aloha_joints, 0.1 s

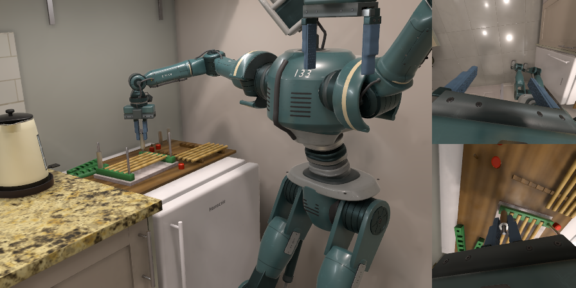R joints 67 105 -78 88 -84 80 111, 274 -639 107, 0 0 -100, -79 61 0, 16. L joints -8 139 20 77 137 -105 6, 389 412 454, 0 0 -100, 0 -100 0, 110. Torso joints 412. Base. Camera 960 920 535, -53 -81 -27, -83 56 -4
[-0.144, 2.424, 0.349, 1.337, 2.389, -1.832, 0.103, 1.00, 1.166, 1.829, -1.357, 1.532, -1.463, 1.396, 1.935, 0.15, 0.412, 0.000, 0.000, 0.000]

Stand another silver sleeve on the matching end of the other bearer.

[-0.143, 2.423, 0.349, 1.338, 2.389, -1.832, 0.103, 1.00, 1.152, 1.824, -1.381, 1.531, -1.460, 1.356, 1.935, 0.09, 0.412, 0.000, 0.000, 0.000]
